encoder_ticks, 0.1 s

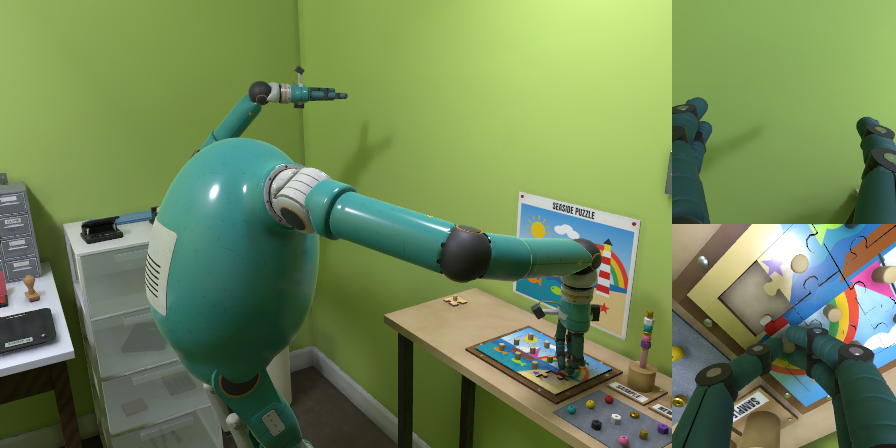R joints 47 77 -41 72 85 -79 -51, 467 -541 29, -1 0 -100, 59 81 0, 1, tips 0 -9 146, 12 9 147, -12 9 147. L joints 18 79 46 131 -108 58 -58, 451 349 533, 96 -27 -7, -27 -96 2, 126, tips 0 75 145, 12 -74 147, -12 -74 147. Torso joints 461. Base. Camera -451 -1201 650, 48 83 -28, 86 -50 -3
2586,2928,1577,2868,3013,1153,1473,1,0,-9,146,12,9,147,-12,9,147,2250,2946,2570,3540,823,2712,1393,126,0,75,145,12,-74,147,-12,-74,147,461,0,0,2048

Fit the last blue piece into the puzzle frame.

2585,2928,1577,2868,3013,1154,1473,6,0,-13,145,12,12,147,-12,13,147,2250,2946,2571,3539,824,2712,1393,126,0,75,145,12,-74,147,-12,-74,147,461,0,0,2048
